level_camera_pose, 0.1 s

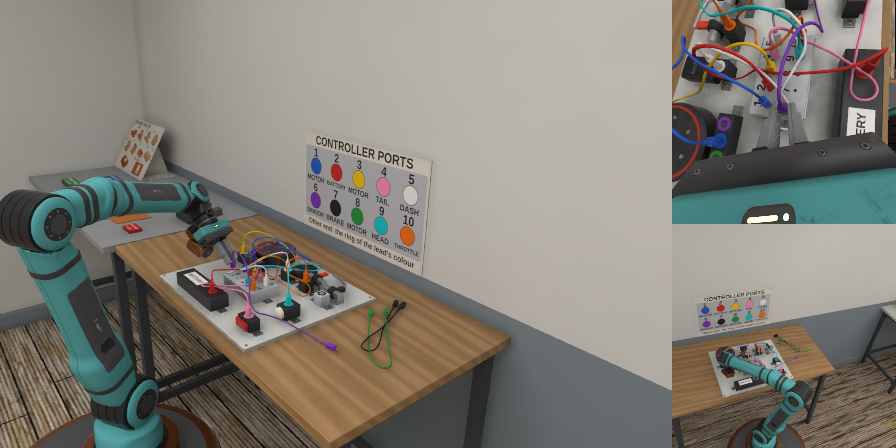R -304 635 1447, 56 76 -33, -52 0 -86, 12. Base. Camera 725, 1 33 94, 100 -3 0
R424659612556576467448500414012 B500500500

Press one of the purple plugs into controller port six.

R423660610556576467449500414000
